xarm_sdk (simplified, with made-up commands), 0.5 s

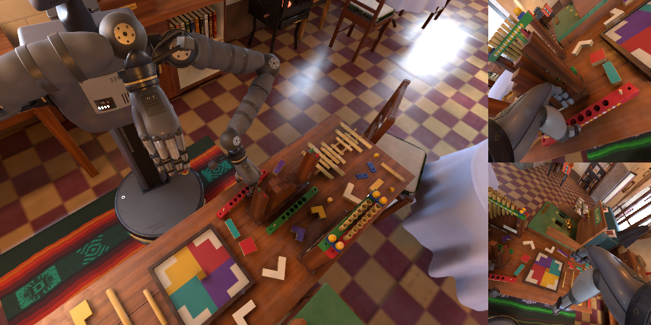R 434 79 1265, 0 0 -100, 100 0 0, 96, tips 15 -12 123, 21 106 124, 4 106 125, -13 107 122, -28 104 102. L 421 306 828, 0 0 -100, -95 -30 0, 44, tips 15 -18 124, 24 -76 125, 6 -77 125, -10 -40 66, -22 -40 60. Base. Camera 777 20 1730, -43 32 -84, 49 87 8
right.set_servo_cartesian([434.2, 78.6, 1265.1, -180.0, 0.0, 90.0])
right.set_gripper_position(850)
right.move_thumb(14.9, -12.0, 123.1)
right.move_index(21.1, 105.6, 124.2)
right.move_middle(3.9, 106.3, 125.3)
right.move_ring(-12.6, 106.7, 121.6)
right.move_little(-28.2, 104.3, 102.2)
left.set_servo_cartesian([421.0, 305.9, 828.5, 179.8, 0.0, -72.3])
left.set_gripper_position(386)
left.move_thumb(15.2, -17.7, 124.4)
left.move_index(23.5, -76.0, 125.2)
left.move_middle(6.1, -76.6, 125.1)
left.move_ring(-9.7, -40.2, 66.0)
left.move_little(-21.6, -39.5, 59.6)
base.move(0.0, 0.0, 0.0)

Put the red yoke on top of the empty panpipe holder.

right.set_servo_cartesian([434.5, 78.6, 1264.9, -180.0, 0.0, 90.0])
left.set_servo_cartesian([419.7, 305.4, 793.2, 180.3, -0.2, -72.3])
left.set_gripper_position(290)
left.move_thumb(15.2, -23.2, 124.4)
left.move_index(23.5, -71.5, 125.2)
left.move_middle(6.1, -72.1, 125.1)
left.move_ring(-9.7, -40.3, 66.3)
left.move_little(-21.3, -39.7, 59.7)
